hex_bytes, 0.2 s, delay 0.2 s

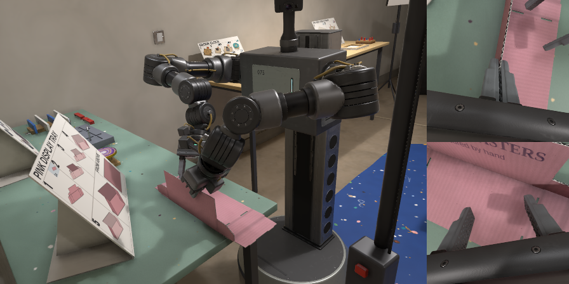R -102 482 818, -16 78 -61, -97 0 25, 70. L -87 445 699, -40 80 46, 75 0 66, 1. Base. Camera 533, -4 40 91, 100 9 0

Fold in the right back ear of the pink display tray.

8039E87978C17F1714EB6800800800800800800FFF800800800
